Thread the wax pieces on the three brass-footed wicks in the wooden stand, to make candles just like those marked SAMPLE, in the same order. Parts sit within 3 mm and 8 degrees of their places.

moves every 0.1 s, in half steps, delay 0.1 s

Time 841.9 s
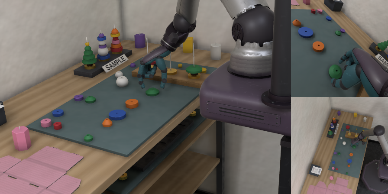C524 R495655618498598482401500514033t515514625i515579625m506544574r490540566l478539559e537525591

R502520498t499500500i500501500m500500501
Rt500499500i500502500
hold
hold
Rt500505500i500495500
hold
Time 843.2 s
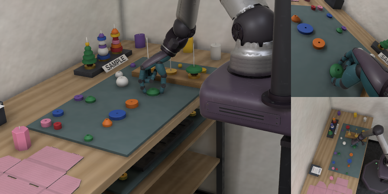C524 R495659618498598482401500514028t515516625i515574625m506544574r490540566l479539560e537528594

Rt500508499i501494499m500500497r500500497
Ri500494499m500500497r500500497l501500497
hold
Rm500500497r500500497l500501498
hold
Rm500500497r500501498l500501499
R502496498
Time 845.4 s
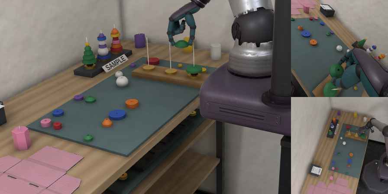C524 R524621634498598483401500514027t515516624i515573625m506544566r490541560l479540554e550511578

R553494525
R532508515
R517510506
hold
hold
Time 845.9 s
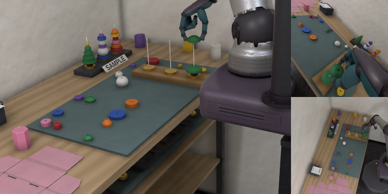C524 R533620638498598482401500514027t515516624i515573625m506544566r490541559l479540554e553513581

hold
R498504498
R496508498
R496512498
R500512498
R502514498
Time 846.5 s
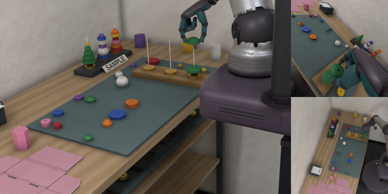C524 R532622638498598482401500514027t515516624i515573625m506544566r490541559l479540554e553513582

R502516498
R502522498
R500530498
R500544498
R500558498e493528533
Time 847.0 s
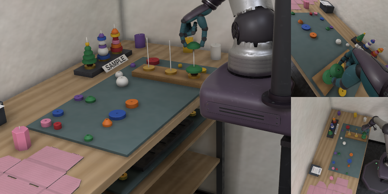C524 R532627638498598482401500514027t515516624i515573625m506544566r490541559l479540554e553515584

R502570498e494534539
R502570498e494536541
R502558498
R502542498
R502526498
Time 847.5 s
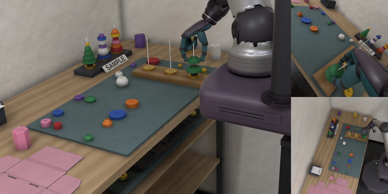C524 R532640638498598482401500514027t515516624i515573625m506544566r490541559l479540554e552522592

R502516498t500505500i501496500
Rt500502500i500499500
Rt500499500i500501500
R500500498t500496500i500503500
Rt500495500i500505500
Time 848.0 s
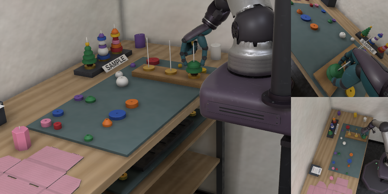C524 R533643638498598482401500514029t515516625i515575626m506544566r490541559l479540554e552524594

Rt500493500i500509500m500500504r500500502l500500502
Rt500496500i500507500m500500506r500498503l500499504
Rm500500506r500498503
Rm500500504r500499503l501499503
Rt500501500l500500502
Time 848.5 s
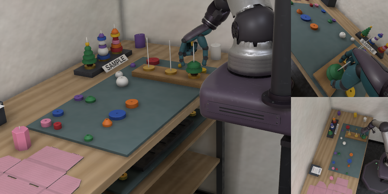C524 R532643638498598482401500514039t515509625i515583626m506544572r490539563l478539558e552524594

Rm500500502
Rr500501502l500500501
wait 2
R502486498
R502470498
R502444496
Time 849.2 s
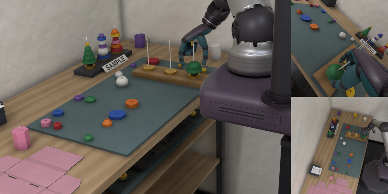C524 R532643638498598482401500514038t515510625i515583626m506544574r490540566l479539560e552524594

R500424496500498500500t500504500i500495500
R485402493500494500500
R467394487500492500500t500504500
R435408476500488500500t500499500i500499500
R408434464500486500500t500504499i500495499m500500499r500500499l500500499
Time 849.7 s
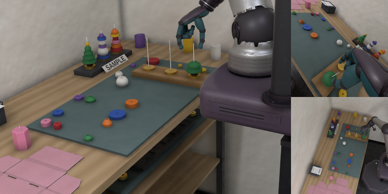C524 R529625637498598483401500511032t515514625i515579626m506544574r490540566l479539560e552516585

R386470458500484500500t500502500i500499500m499500500r500500501l501500500
R377494455500484500500t500504500i500495500m500500499r499500500e456496478
R375514455500484500500t500501500i500501500m500500501r500500501l500500501e451508491
R377526455500484502500i500501500e450514499
R379534457500484502500t500499500m500500501
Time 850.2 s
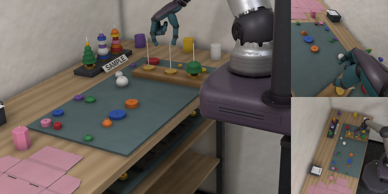C524 R505621630501598482400501499028t515517624i515575625m506544574r490540566l479539560e544512578

R381540457500484502500
R382544459500484500500
R384548459500484500500
R384552459500484500500
R386554458500484502500
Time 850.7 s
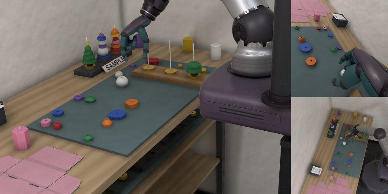C524 R480630622503598482401501487029t515516624i515577625m506544575r490540566l478539560e533518580

R386556458502486502500
R388560460502486502500
R390562460502484502500e427564509
R394562462500486502500
R413554468500488502500
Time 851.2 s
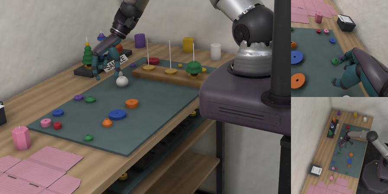C524 R456643614505598483403500476029t515516624i515577625m506544575r490540566l478539560e520529584

R433544474500492502500
R458530484500494502500
R475520490
R487510495
hold
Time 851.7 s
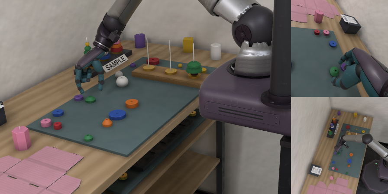C524 R443651610505598483404500471029t515516624i515577625m506544575r490540566l478539560e511539585

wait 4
R502498502
R504498502
hold
hold
hold
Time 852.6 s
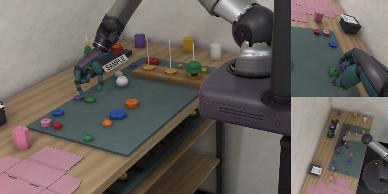C524 R443651610505598483404500471029t515516624i515577625m506544575r490540566l478539560e510539585

R500512500t500504500i500496500
R498526498t500505500m500500499r500500499l501500499
R498536498t500504500r499500500
R498536498t500504499i500496499m500500499r500500499
R500528500t500504500i500495500m500500501r500500501
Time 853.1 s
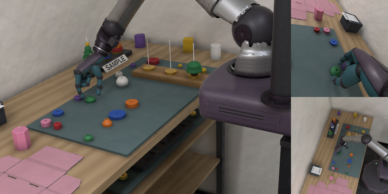C524 R443656610505598483404500471023t515520624i515574625m506544574r490540566l479539559e509542586

R502518500t500504500m500500501
Ri500497500
Rt499500500i500501500
R502502500t500503499i500495499m500500499r500500499
Rt500505499i501494499m500500497r500500497l500500498
hold
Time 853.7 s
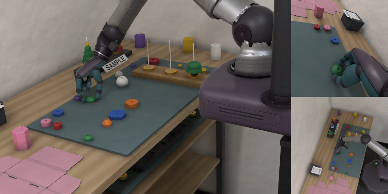C524 R443659610505598483404500471018t515524624i515570625m506543574r490540566l479539559e509544588

Rm500500497r500500497l500500497
Ri500495499m500500497r500500497
Rm500500497r500500497l500500498
Rm500500497l500501498
R502500498
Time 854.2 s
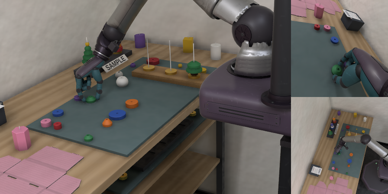C524 R443659610505598483404500471018t516524624i515569625m506544569r490540561l479539555e509545588

R504494500m500501498r500501498
R506486499
R512476503500500500500
R523464506500502500500
R543452514500504500500
R570436524500508500500e541440488
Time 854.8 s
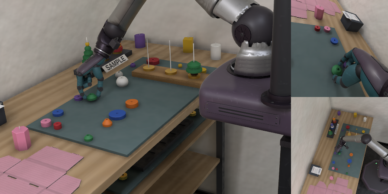C524 R444656610505598483404500471018t515524624i515569625m506545567r490541559l479540554e510542587

R593430530500510500500
R608428534500512500500
R614434538500512500500
R618438539500514498500
R620444539500514498500
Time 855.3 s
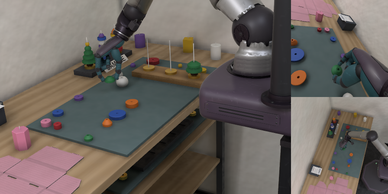C524 R462642616503599483402500478018t515524624i515569625m506545567r490541559l479540554e522528585

R620446539500514498500
R622448539498512500500
R622450539498512500500
R622452539498514500500e551470487
R622456539500514500500
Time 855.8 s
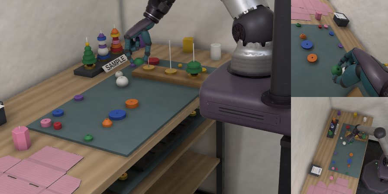C524 R487631624502598483401500488018t515524624i515569625m506545567r490541559l479540554e536518582

R624458541500514498500
R626460540500512498500
R626464540500512498500
R626468540500514500500
R616476537500512500500
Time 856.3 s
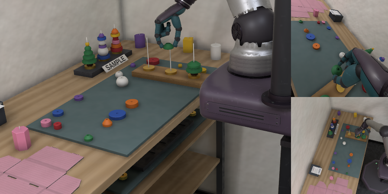C524 R513622632500598483400500497018t515524624i515569625m506544567r490541559l479540554e546513580

R595486529500510500500
R566496520
R541506510500504500500
R523508506
hold
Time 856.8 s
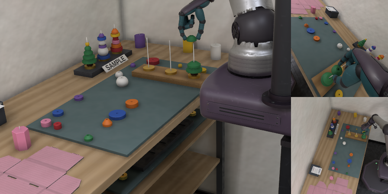C524 R532620638499598483400500504018t515524624i515569625m506544567r490541559l479540554e553514582

hold
hold
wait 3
R500500496
hold
hold
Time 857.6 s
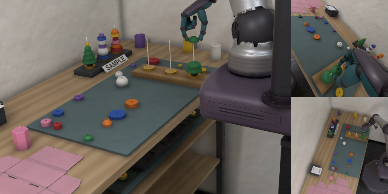C524 R533621639499598483400500505018t515524624i515569625m506545567r490541559l479540554e553514583

R500498496
hold
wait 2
R502502498
R502506498
R500510498
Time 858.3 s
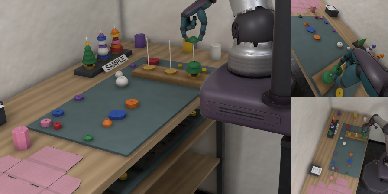C524 R533621638499598483400500505018t515524624i515569625m506545567r490541559l479540554e553514583

R500512498
R500514498
R502518498
R502524498
R502534498
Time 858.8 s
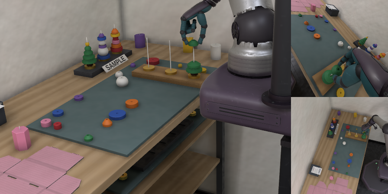C524 R533624638499598483400500505018t515524624i515569625m506544567r490541559l479540554e553515585

R502552498e491524529
R502566498
R502562498
R502548498
R502530498
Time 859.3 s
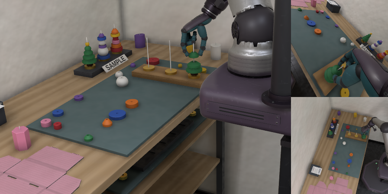C524 R533636638499598482400500505018t515524624i515569625m506545567r490541559l479540554e552520590

R502518498t500504499i500496499r500501499l500500499
R500510498t500501500i500499500r500501500l500500499
Rt500499500i500501500r500499500l500500501
Rt500497500i500503500r500499501l500500501
R502500498t500495500i500505500
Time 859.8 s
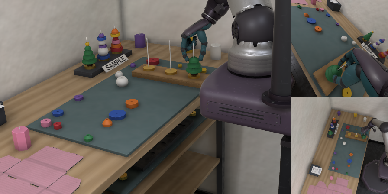C524 R533639638499598483400500505020t515523624i515570625m506545567r491541559l478540554e552522593

Rt500494500i500506500m500499503r500500502l500500502
Rm500499505r500499503
Rm500500505
Rm500500504r500500502l500500502
Rm500500503r500500502
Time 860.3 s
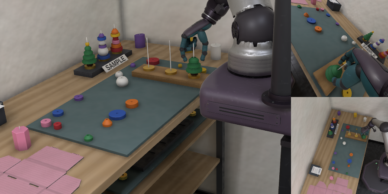C524 R533639638499598483400500505029t515517624i515577625m506544572r491539562l478540556e552523593

hold
Rr499500503l501499502
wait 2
R502486498
R500470496
R495448490
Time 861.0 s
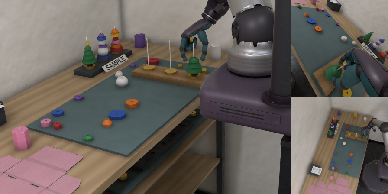C524 R533638638499598483400500505029t515517624i515577625m506544574r490540566l479539559e553522593

R484434479t500505500i500495500
R464438453500498500500i500496500m500500499r500501499
R441450427500496500500i500496500m500500501r500501500
R425470409500494500500t500503500i500497500m499500500r500501499
R418486401t500499500i501500500m500500501r500500501
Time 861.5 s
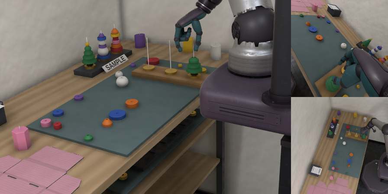C524 R526627631499599483400500503022t515521624i515573625m506543574r490540566l479539559e551514583

R416500399500494500500t500504499i500496499m500500499r500500499l500500499
R418508399t500499500i500501500m500500501r500500501l500500501e475478450
R416512399500494500500
R418516399t500498501i500502501m500500501l500500501
R418518399500494500500
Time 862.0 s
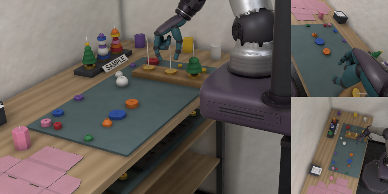C524 R508628610500599483400500500022t515521624i515573625m506543575r490540566l478539560e547508571

R418522401
R418524401500494500500
R418526401
R420528401500494502500
R420530401
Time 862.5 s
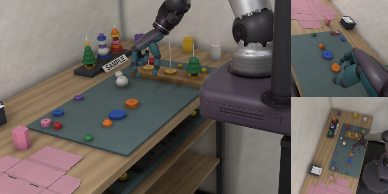C524 R490633590501599483400501496022t515521625i515573626m506543575r490540567l478539560e542507566

R421530403500494502500
R421530403
R421532403500494500500e448520501
R421534403e442526501
R421534403500496500500e436530500
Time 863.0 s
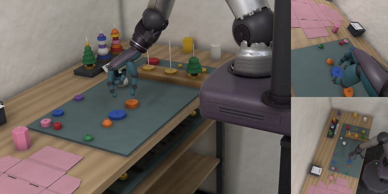C524 R472640570502599483400500492022t515521625i515573626m506543575r490540567l478539560e534510567

R421536405500496502500e434534498
R423538405500494502500
R425538409
R436532422500496500500
R452526440
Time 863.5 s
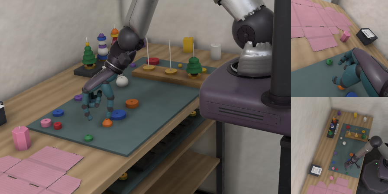C524 R455648550502598483401500489022t515521625i515573626m506543575r490540567l478539560e519517566

R470520463
R482514478500498502500
hold
R498502496
hold
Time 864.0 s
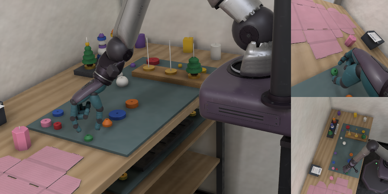C524 R449652543502599483401500487022t515521625i515573626m506543575r490540567l478539560e510521561

hold
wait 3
R504498502
R504498504
hold
hold
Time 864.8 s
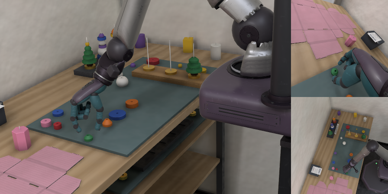C524 R449652544502599483401500487022t515521625i515573626m506543575r490540567l478539560e510521561

hold
R500510500t500502500i500498500
R498522500t500507499i500494499m500500498r500500498l501500499
R498532500t500504500i500496500m500500499r500500499
R500534502t500505499i500495499
R502526500t500503500i500496500m500500501r500500501
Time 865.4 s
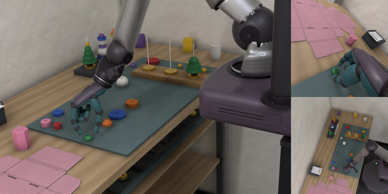C524 R449655544502598483401500487016t515526624i515569625m506543573r490540565l479539559e508523560

R502518500t500504500i500495500
hold
Rt500499500
Rt500503499i500497499m500500499r500500499
Rt500505498i500495498m500500497r500500497l500500498
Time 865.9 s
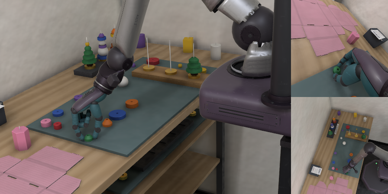C524 R448659544502599483401500487011t515528624i515565626m506543574r490540566l479539559e504526559

Rt500507499i500494499
Rm500500497r500500497l500500497
Rt500506499i501495499m500500497r500500497
Rm500500497l501501498
Rm500500497r500501497l501501498
hold
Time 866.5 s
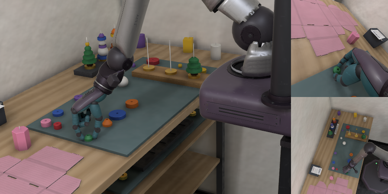C524 R448659543502599483401500487010t515529624i515565625m507543569r490540561l479540555e504526559

R504496502
R506488503t500505499m500501499r500501499l500500499
R511478511500502500500e524484516
R518466518e534476523
R534456537500504500500e553468531
R552446557498506500500
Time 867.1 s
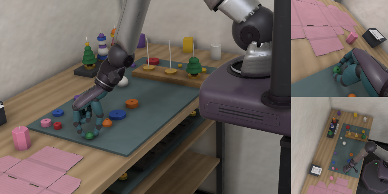C524 R450656545502599483401500488011t515529624i515565625m507544567r490541559l479540554e507523561

R567442576498508500500
R578442587500510500500
R581446591500510500500
R583450591500510500500
R583454593500510500500
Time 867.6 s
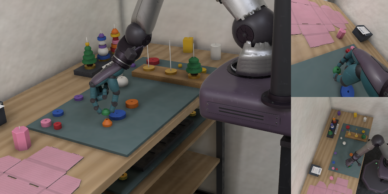C524 R463644560501599483400500494011t515529624i515564625m507544567r490542559l479540554e525514567

R585458593500508498500
R585460595500508498500
R585460595500510498500
R585462595500510500500
R585462595500510500500
